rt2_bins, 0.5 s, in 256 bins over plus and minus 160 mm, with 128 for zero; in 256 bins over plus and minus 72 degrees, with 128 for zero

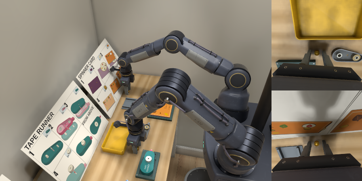R 644 -296 14, 0 0 -100, 0 -100 0, 38. L 481 110 14, 0 0 -100, -10 -100 0, 38. Base. Camera 257 795 955, 23 -74 -63, -97 -25 -5

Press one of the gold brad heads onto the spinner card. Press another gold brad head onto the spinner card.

0 128 128 128 128 127 128 255 128 128 128 128 128 128 254 128 128 128
